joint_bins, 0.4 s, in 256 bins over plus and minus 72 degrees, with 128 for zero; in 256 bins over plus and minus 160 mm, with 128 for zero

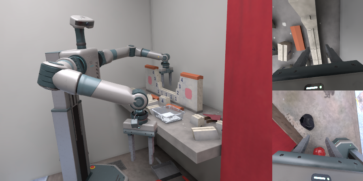R joints 108 73 -127 88 -84 71 113, 540 -607 101, 0 -1 -100, -98 18 0, 67. L joints 102 68 -115 82 -84 76 -43, 589 596 129, 1 1 -100, 82 57 2, 67. Torso joints 724. Base. Camera 687 -1363 592, -19 95 -25, 98 18 -6

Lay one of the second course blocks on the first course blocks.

128 128 128 128 128 128 128 134 121 104 129 104 132 122 134 134 128 128 128 128
